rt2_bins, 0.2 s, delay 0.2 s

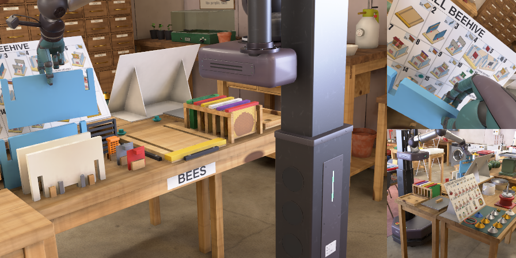R 536 400 269, -3 2 -100, 97 -24 -3, 17, tips 15 29 124, 25 61 126, 6 62 125, -10 42 57, -22 42 51. Base. Camera -789 969 501, 74 -62 -28, -65 -76 -5

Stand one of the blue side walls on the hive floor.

0 123 103 133 130 131 102 249 128 128 128 128 128 128 128 128 128 128 128 128 128 128 128 128 128 128
